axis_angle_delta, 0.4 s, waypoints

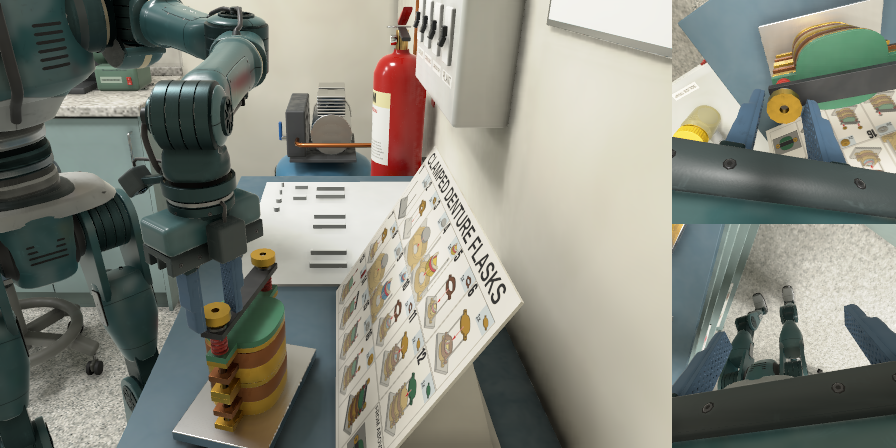R 378 -176 1225, 0 0 -100, 0 -100 0, 110. L 593 58 1020, 0 1 -100, -16 99 0, 38. Base. Camera 1038 -150 1347, -69 58 -43, 65 76 0

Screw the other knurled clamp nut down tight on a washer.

right position: 0.0 0.0 0.0
left position: 0.0 0.0 0.0; rotation: 0.00 -0.01 1.00 53.6
base: 0.0 0.0 0.0
